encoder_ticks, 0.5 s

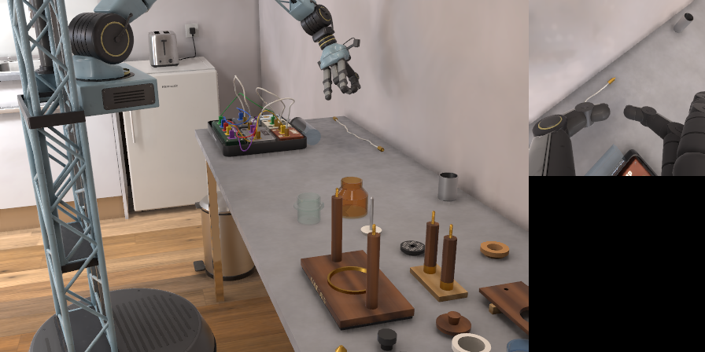R joints -24 52 -24 86 -21 38 172, 871 -25 195, 21 -50 -84, -84 -53 10, 20, tips 0 -23 158, 30 124 158, 0 21 160, -30 124 157. Torso joints 577. Base. Camera -250 -1659 599, 41 85 -33, 90 -44 -3
1774,2641,1775,3029,1804,2483,4008,20,0,-23,158,30,124,158,0,21,160,-30,124,157,577,0,0,2048

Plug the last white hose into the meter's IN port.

1747,2829,1649,2930,1937,2449,4009,20,0,-23,158,30,125,157,0,21,160,-30,125,157,578,0,0,2048
